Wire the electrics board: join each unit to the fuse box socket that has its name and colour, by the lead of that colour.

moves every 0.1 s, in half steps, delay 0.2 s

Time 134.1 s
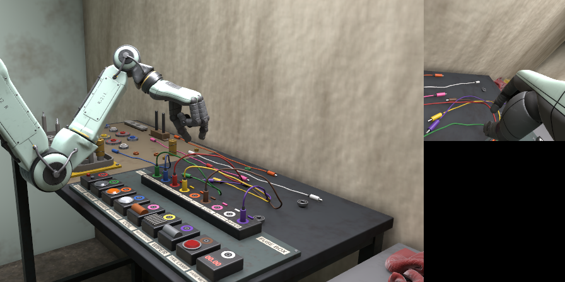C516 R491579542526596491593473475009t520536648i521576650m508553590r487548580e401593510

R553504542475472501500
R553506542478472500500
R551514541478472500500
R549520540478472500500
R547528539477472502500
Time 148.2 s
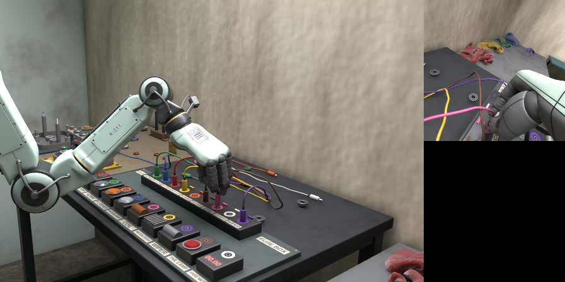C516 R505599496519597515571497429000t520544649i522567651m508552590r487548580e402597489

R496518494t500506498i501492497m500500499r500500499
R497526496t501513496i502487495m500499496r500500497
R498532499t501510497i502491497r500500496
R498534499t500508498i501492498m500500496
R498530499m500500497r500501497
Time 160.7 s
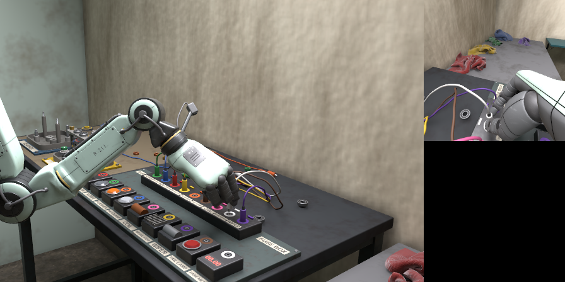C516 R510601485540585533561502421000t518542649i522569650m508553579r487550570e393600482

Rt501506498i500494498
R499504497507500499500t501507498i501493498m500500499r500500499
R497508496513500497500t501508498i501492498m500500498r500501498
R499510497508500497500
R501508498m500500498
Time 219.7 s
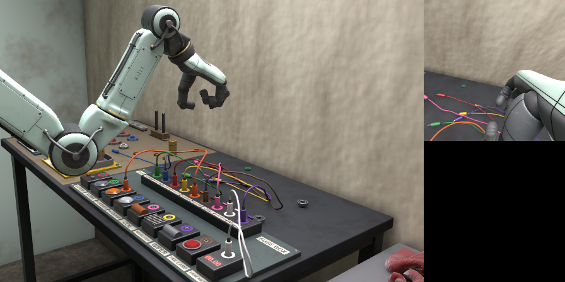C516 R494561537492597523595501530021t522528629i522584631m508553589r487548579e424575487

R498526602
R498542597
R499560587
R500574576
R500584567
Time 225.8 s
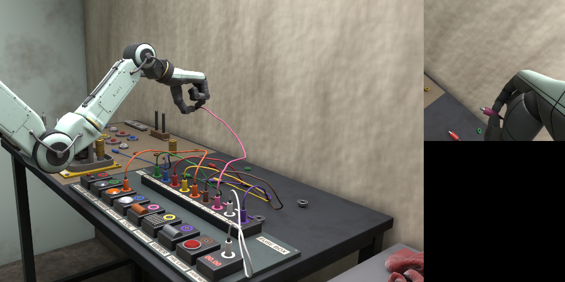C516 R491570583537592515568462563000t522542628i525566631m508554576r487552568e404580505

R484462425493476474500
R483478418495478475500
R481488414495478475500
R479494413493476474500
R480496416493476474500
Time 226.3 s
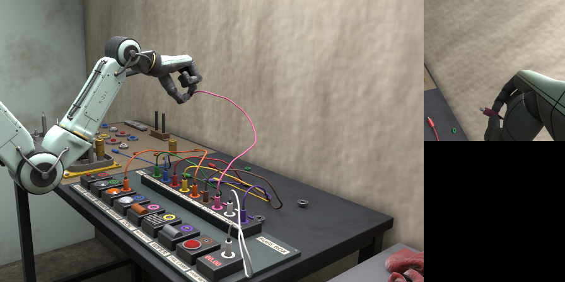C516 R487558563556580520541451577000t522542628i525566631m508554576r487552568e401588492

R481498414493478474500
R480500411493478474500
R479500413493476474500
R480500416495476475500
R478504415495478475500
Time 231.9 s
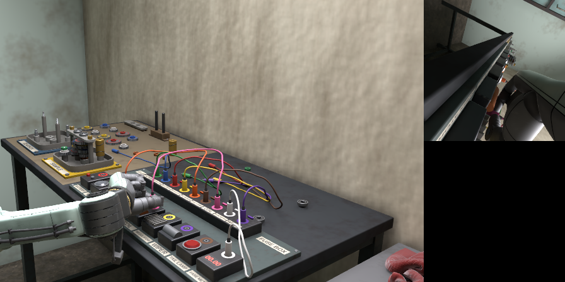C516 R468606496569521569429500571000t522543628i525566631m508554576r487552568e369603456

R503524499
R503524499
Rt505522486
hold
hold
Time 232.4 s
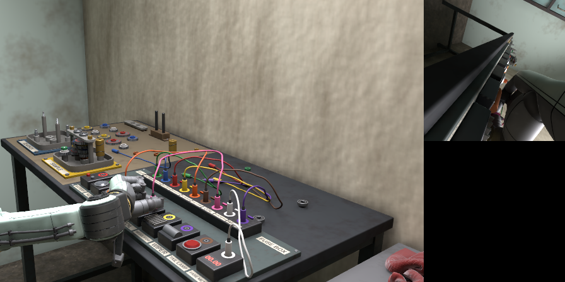C516 R468607496569520569429500571000t519543628i525567631m508554576r487552568e369603456

R501514498t505517490i504481488
R500508500t502506497i501493496
R500506500t500499500i500499500
R501502498i500501500
R503500499t501499500
R499496497i500501500
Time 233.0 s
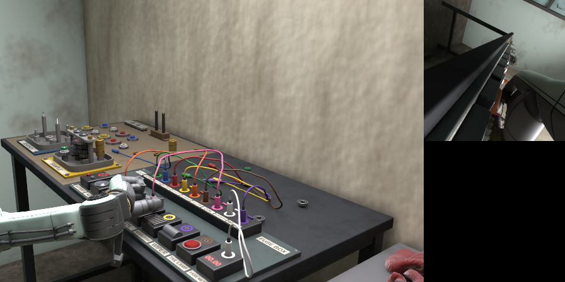C516 R468607496569521569429499571000t518542628i524568632m508554576r487552568e369603456

R484484483t501497500i500502500
R469470469501502503500t501493500i499508499m500499504r500498503
R469462469503510513500t502491500i499511498m500499507r500497507
R476458477504518522500t502489501i499511499m500500507r500497508
R483456485504520527500t502491502i499508500m500500507r500499507
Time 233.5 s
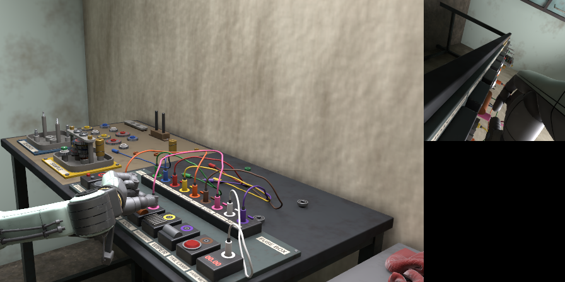C516 R463603492570522568431498572007t520537628i524574631m508553578r487551569e366603456

R488454489504522529500t501495500m500500507r500500505
R496450496504522529500t501500500r500500503
R500448504506522528500r500500502
R505450512506522528500t500501500
R509452518505522530500m500500501
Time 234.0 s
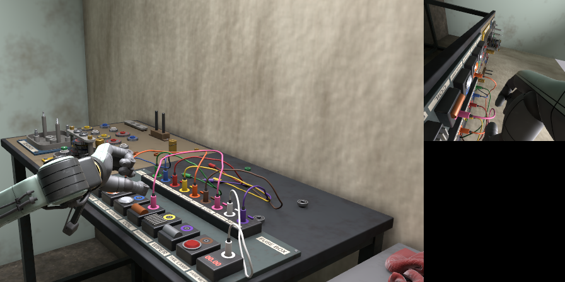C516 R460590488574540554450479584021t522528629i523584631m508553589r487549579e361604457

R512452521505524530500
R512454524504524527500
R513456527504522527500
R512458529506522528500
R514458530506522528500
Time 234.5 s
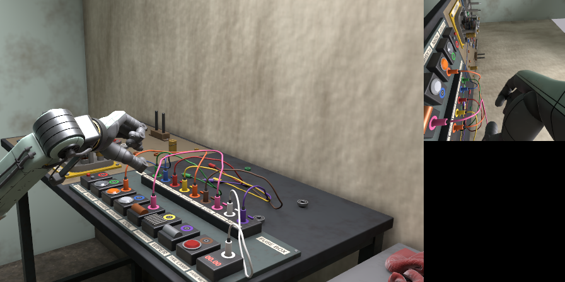C516 R463578493571558539478465591021t522529629i523584631m508553590r487549579e365603457

R516460530505522530500
R517462533505522530500
R518466536504522529500
R519470539504522529500
R519472539506524528500
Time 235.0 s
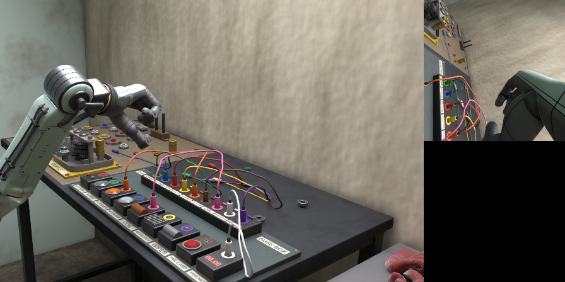C516 R467568501559576528509460591021t522529629i523584631m508553590r487549579e379602457

R520476541506524528500
R520480544504522529500
R522484545504522529500
R524488546504522527500
R524492546504522527500
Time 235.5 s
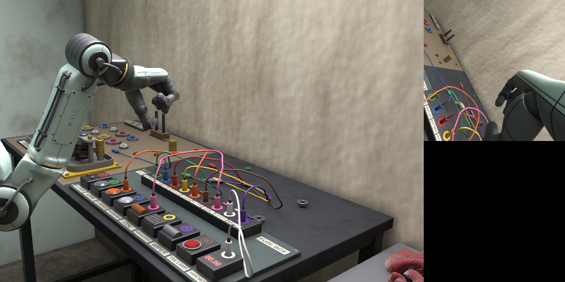C516 R472562512541589520539463584021t522529629i523584631m508553590r487549579e397596464

R521494547504522529500
R521498547505522530500
R523500547504522527500
R524500546504524527500
R522500545504524527500
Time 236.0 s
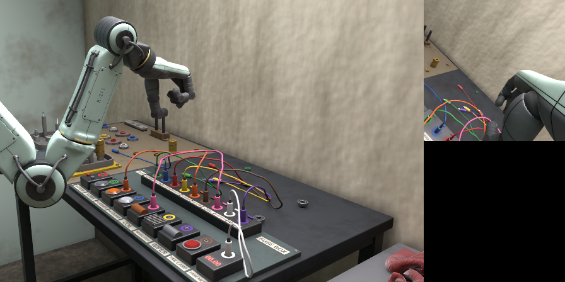C516 R478561525518597517565475572021t522529629i523584631m508553590r487549579e410588475

R521500547504522527500
R523500547504522527500
R523500547504522527500
R525502553504520524500
R534502571502512514500
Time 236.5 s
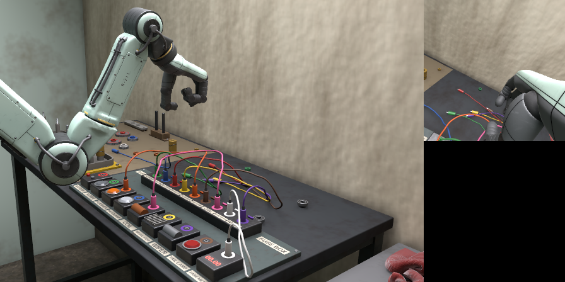C516 R483561538495598519584494554021t522529629i523584631m508553590r487549579e418580485

R541504588
R542516595
R544532591
R538552580
R533570568
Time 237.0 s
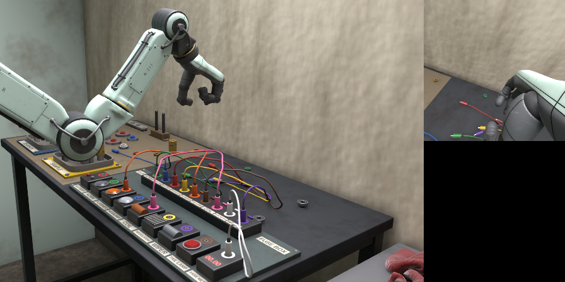C516 R493564560486597520588502548021t522529629i523584631m508553590r487549579e424570497

R525584557
R521594547
R520600541
R520600539
R519600539
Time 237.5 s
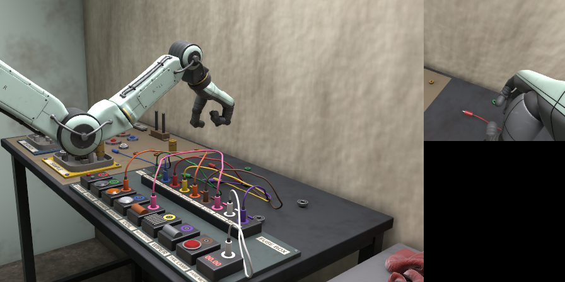C516 R501585577486597520588502548021t522529629i523584631m508553590r487549579e422569502

R516600535
R512592526
R508576515
R504544506
hold
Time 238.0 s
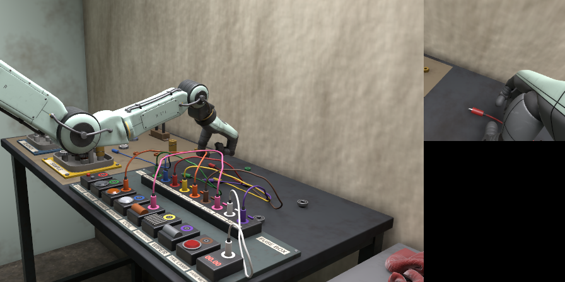C516 R505612586487597520588502548021t522529629i523584631m508553590r487549579e420568505

hold
hold
R499506511499492497500t500502500i500498500
R500512522497482496500t500505500i501495500
R501516530496478496500i501495500
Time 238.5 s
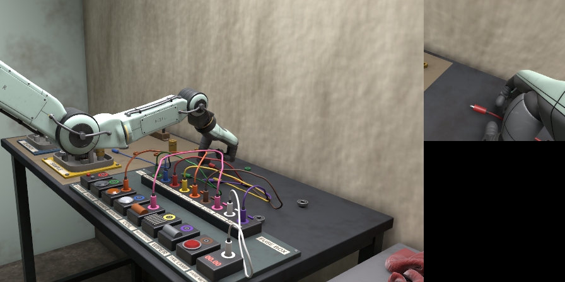C516 R505615587488597521588501548021t522529629i523584631m508553590r487549579e420569505

R502520528496480496500i501496500
R499524520497486496500t500502500i500498500
R499524511499494497500
R498514504t500499499i500498499
Rt500503498i500495498m500500497r500500497
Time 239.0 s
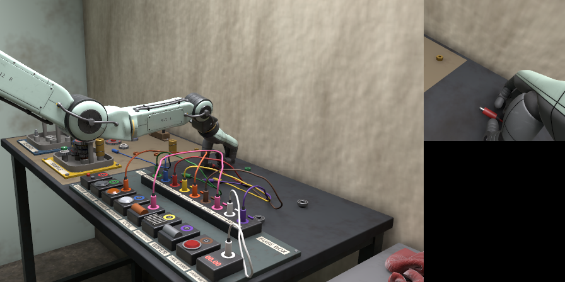C516 R506621593488598515578500562012t522534629i524578631m508553590r487549579e424562509

R500500500t500499500i500500499m499500500r500499500
Rt500501501i500502501r500500501
R500502500i500500501m500500502r500500502
R500504500t500504500i500496501
R500506500t500505500i500495500
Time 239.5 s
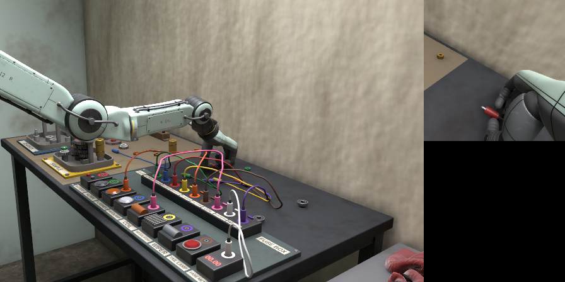C516 R506622593488598515578500562011t522535629i524577630m507553589r487548579e424561509

R500506500i501495500
Ri501495500
Ri501495500
Rt499501500i500495500
Ri500498499
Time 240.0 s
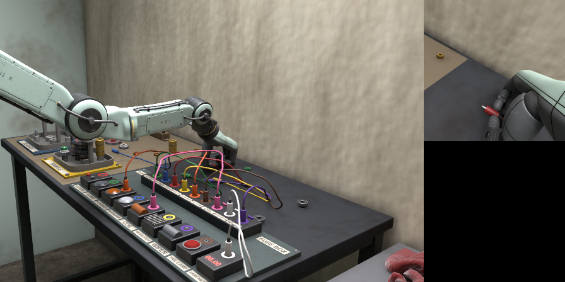C516 R506622593489598515578499562003t523540628i525570631m508553590r487549580e424561509

Rt501506497i501493496m500500497r500500497
Rt502512494i503489493m500499496r500500496
Rt502514493i503487492
Rt502515494i502486493m500500496r500500497
Rm500500496r500500497
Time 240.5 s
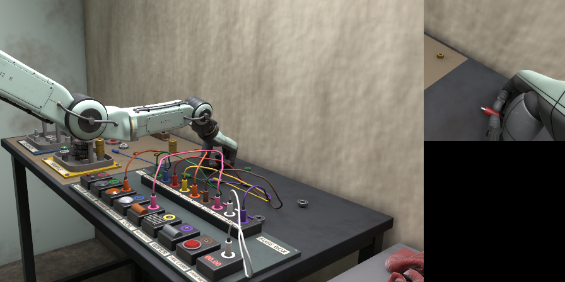C516 R506622593488598515578499562000t523541627i526567629m508552587r487549577e424561509

R500500500m500500496r500500497
R500498500m500500496r500501497
R500492500m500500496r500501497
R500484500t503510495i499490494m500500496r500501497
R500474500t503506498i498494497m500500497r500501497
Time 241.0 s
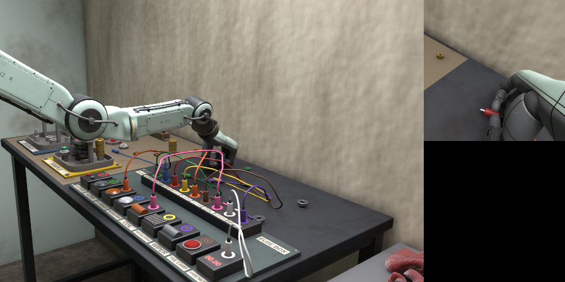C516 R506622593488598515578500562000t522542628i528566630m508552581r487549572e424561509

R498470499i498495497m500501497r500501497
R498482499
R499494502m500502499r500501498
hold
hold
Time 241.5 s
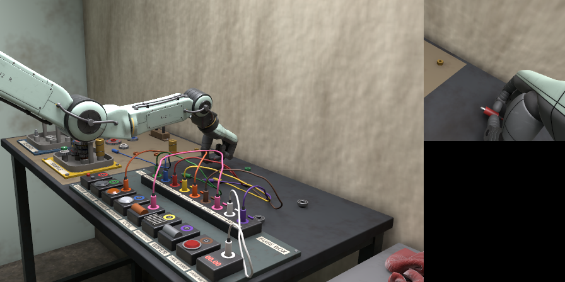C516 R505617593488598515578499562000t523541628i525567631m508553576r487551568e423562509

hold
R498474499500492491500
R496446498502486483500
R491426496503482477500
R484418492502478474500t501508496i501493496r500500501
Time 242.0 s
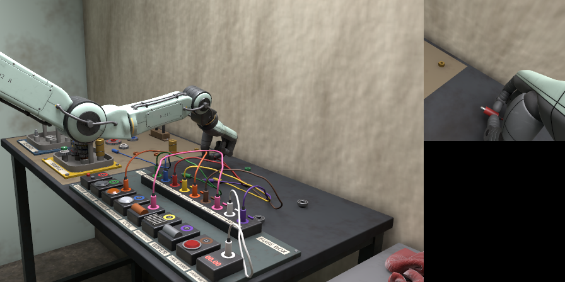C516 R506613593492599515576496565000t523541628i525567631m508555576r487551567e423563509

R479412489503476472500t501510495i502491495
R475412487503476472500t501511494i502490494
R475414487500476473500t502512494i502488493
R475414487501476471500t503514493i503487492
R471414486503476472500i503486492
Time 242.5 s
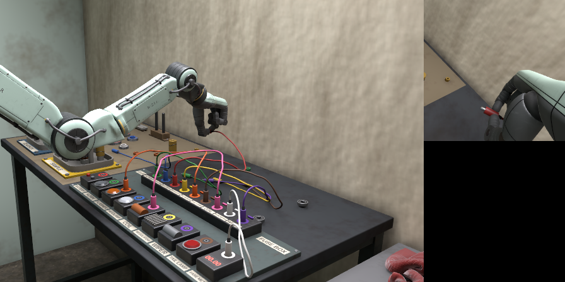C516 R501589591515597518557476579000t523542628i525567630m508555576r487551568e417572504

R469416482502476474500t502515493i502485492
R462422478500474473500
R454430475501474471500
R445444468503476472500
R435456460503476472500
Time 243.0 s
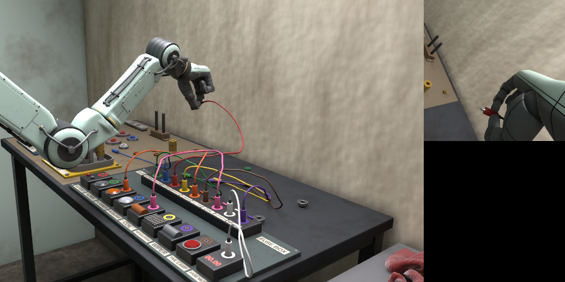C516 R493566586536590526528463588000t522542628i527566631m508555576r487551568e414576501

R430472456503476472500
R429486455502476474500t504516492i501485491
R425494453502476474500
R423496452501476471500
R425498453501476471500
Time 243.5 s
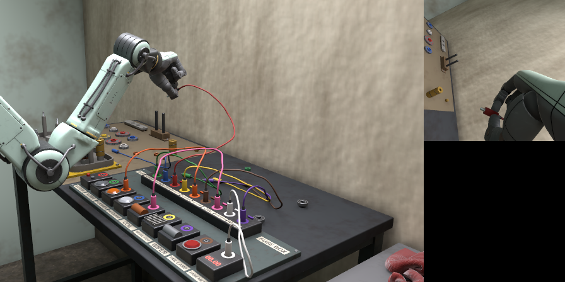C516 R475557575552576538497457590000t522542628i525566631m508555576r487551568e405586492

R426500456502476474500
R425506453502476474500
R425516453501476471500
R429528455501474471500
R435540460502474474500
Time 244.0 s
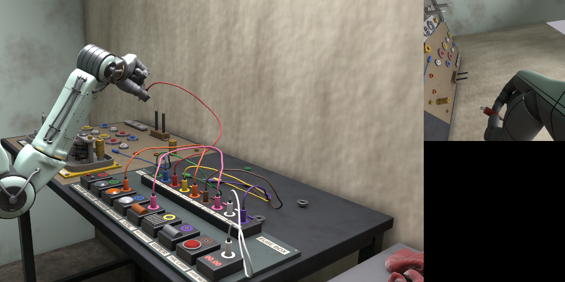C516 R454556563561559553465460585000t523542628i525566631m508555576r487551568e390597479

R441554466502476474500
R446568469503476472500
R454574472503476472500
R460576478501476471500
R464580482501476471500
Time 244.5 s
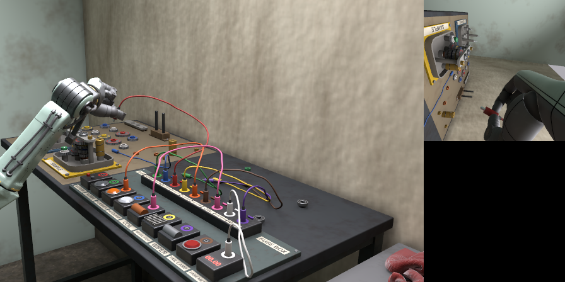C516 R436569553561541568437472573000t523542628i525566631m508555576r487551568e367603463

R468584484501476471500
R474584489503476472500
R481582493502478474500
R491572500499484479500
R497558505499488488500
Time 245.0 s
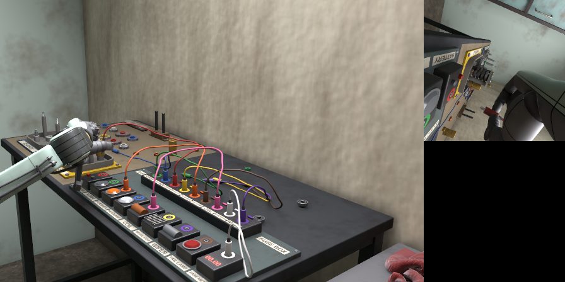C516 R427590549553523582417491556000t523542628i525566631m508555576r487551568e350603455

R500534504498494495500
Rt502514493i503487492
Rt502512494i502489493r500501499
Rt502508497i502493496m500500499
Rt501507497i501493496
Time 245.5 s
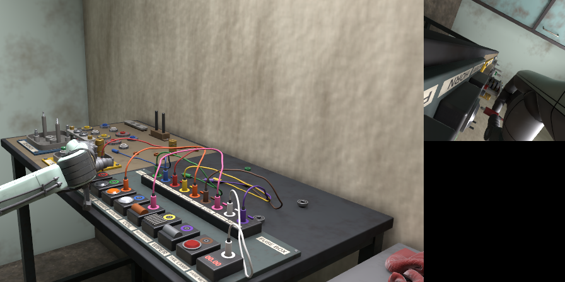C516 R426600550548519585413498550000t523542628i525566631m508555576r487551568e348603454

hold
R502500501
hold
hold
hold
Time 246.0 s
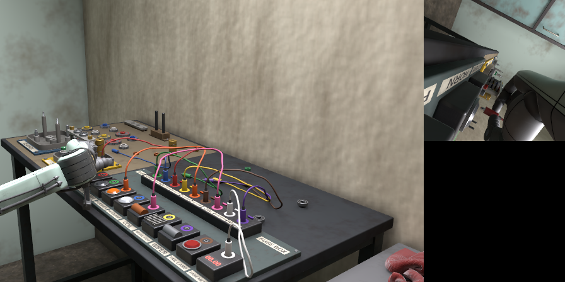C516 R426600550548519585413498550000t523542628i525567631m508555575r487552567e349603454

R498510504498500499500t502510495i502490494m500500501r500499501
R498518504496500498500t502511495
R499518502t502512495i502489494
R500512500
R501508498
R502506496
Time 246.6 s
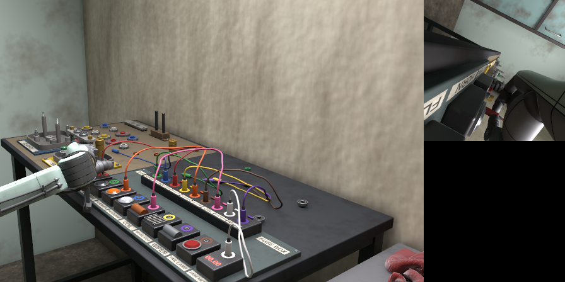C516 R426603551549520585413499550000t523542628i525566631m508555576r487551568e348603454

R500504500t503512495i503487493
R498506504t503515493i503485491
Rt503517492i503482489
R504510502t503519490i500480487
R504510500t504521488i503479485
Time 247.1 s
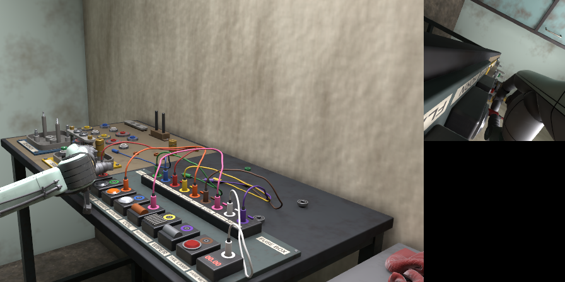C516 R426604551548520585413499550000t523543628i528567631m508555576r487551568e348603454

R501510498t505523486i505477483
R501510498
Ri505477484
hold
hold
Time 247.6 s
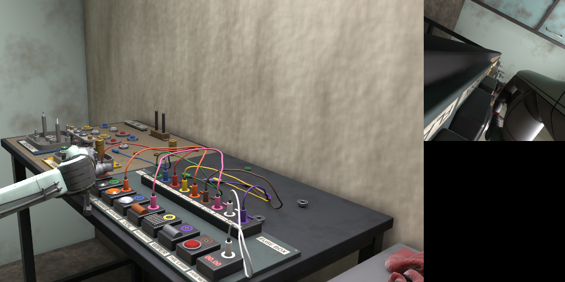C516 R426605551549520585413499550000t522543628i525567631m508555576r487551568e348603454

R503512499
R503518499
R503522499
R502520501
R502522501
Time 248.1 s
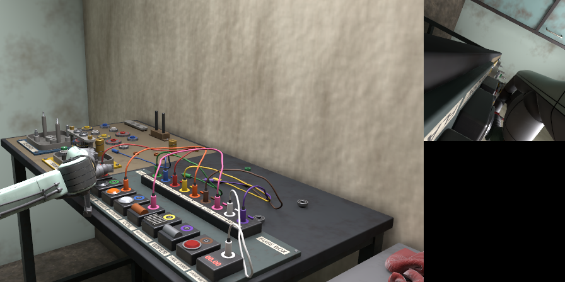C516 R426606551549520585413499550000t522543628i525567631m508555576r487551568e348603454

R502524501
hold
R502522501
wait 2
R502514501t503512494i503487493
R499508502t501500500i500499500
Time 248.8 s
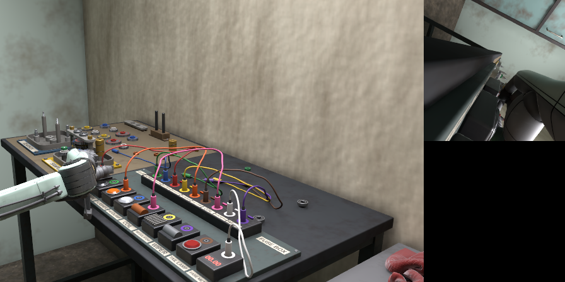C516 R426607551549519585413499550000t520543628i525567631m508555576r487551568e348603454

R499506502t500499500i499500500
R501502503i497501500
R501498503t501500500
R501494498t501499500i500501500
R489482481500502500500t500496499i499505499m500500501r500500501
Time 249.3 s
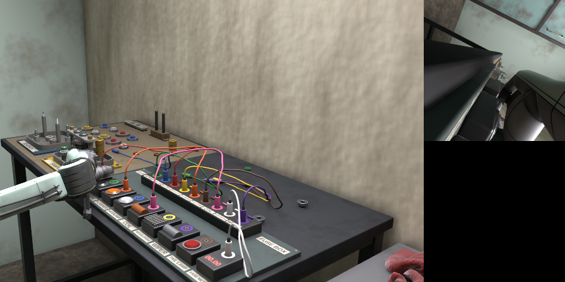C516 R426607551549520585413499550001t519541628i525568632m508555576r487551568e348603454

R479470462501504503500t501491501i499511498m500499506r500498505
R477466461498510513500t502489502i499512499m500500507r500499506
R483466471495516522500t502489502i499511500m500500507r500499506
R489466481493520528500t501494500m500500506r500499506
R493464487492520529500t500499499m500499505r500499505
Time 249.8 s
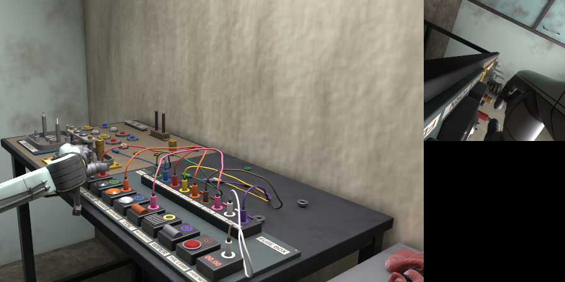C516 R422602544551523583415496553014t521533629i523578630m508554581r487550572e342602452

R497460492494520530500m500499505r500499504
R502458496495522529500
R507460504495522529500t501500500
R512462508494520530500
R517466511494520530500
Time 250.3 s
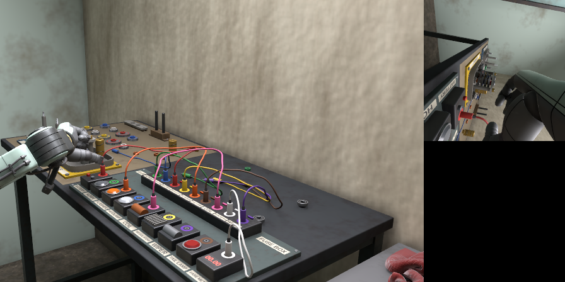C516 R421592540557544570431479569021t521528629i523584631m508553589r487549579e339601450

R522468513495522529500
R525470517495522529500
R526470520494520530500
R528474521492520529500
R529476522492520529500
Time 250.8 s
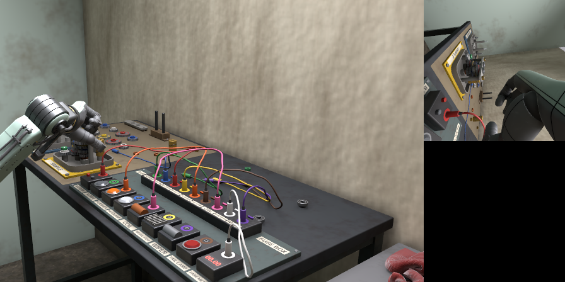C516 R426584543554564555455467583021t522528629i523584631m508553590r487549579e351603454

R528476521494522530500
R528478521495522529500
R529478519495520529500
R529478522494520530500
R529478522492522529500
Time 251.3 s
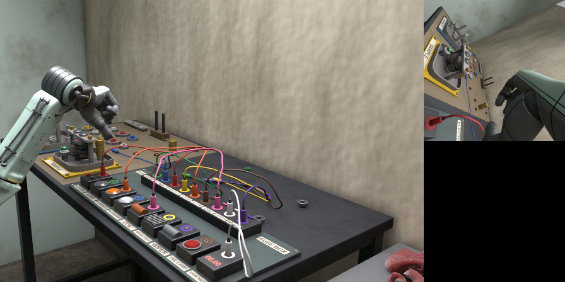C516 R434578548543581540483464592021t522528629i523584631m508553590r487549579e370603466

R529480522493522528500
R529480522495520529500
R530478520494520530500
R530478520492522529500
R529480522493522528500
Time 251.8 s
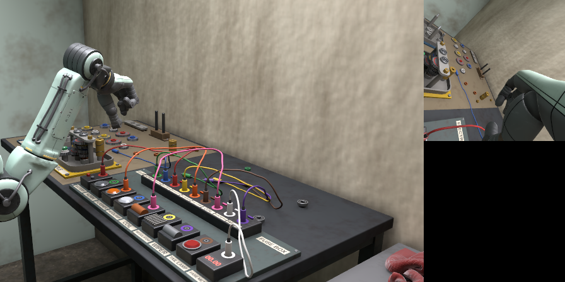C516 R441572553525593527511469595021t522528629i523584631m508553590r487549579e388597479

R529480522493520528500
R530480520493520528500
R530482520493520528500
R532484521495522529500
R538484523495522529500
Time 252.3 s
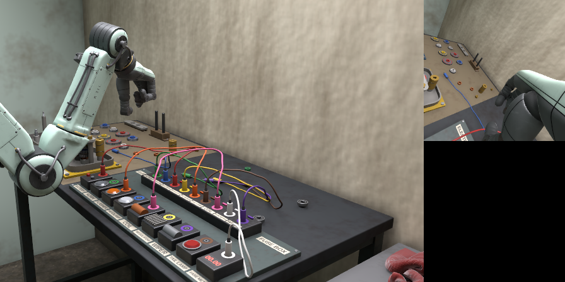C516 R449567559502598517537483591021t522528629i523584631m508553590r487549579e403587491

R547484526494520526500
R565482535496512516500
R582482546499504506500
R592488549
R596494546
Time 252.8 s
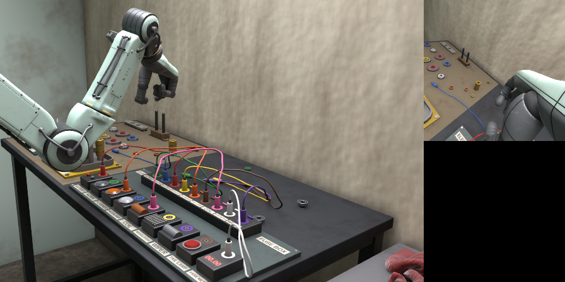C516 R461563566480597513555500584021t522528629i523584631m508553590r487549579e416575499

R595498543
R593500542
R588504540
R580508536
R574524531
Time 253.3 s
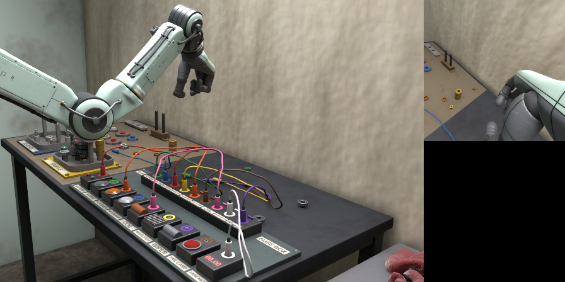C516 R486561579478597513555502584021t522528629i523584631m508553590r487549579e429558505

R570548522
R552574508
R526594493
R507606481
R496608476
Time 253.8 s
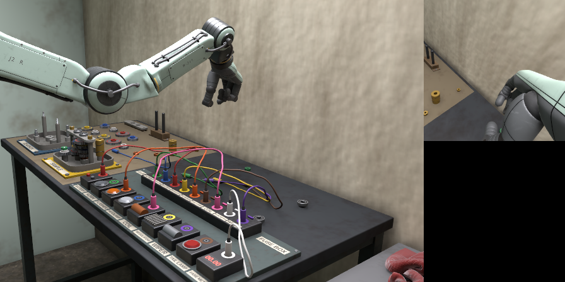C516 R505571585478597513555501584021t522528629i523584631m508553590r487549579e437545507

R489604472
R480600468
R468592461
R452582453
R445560450
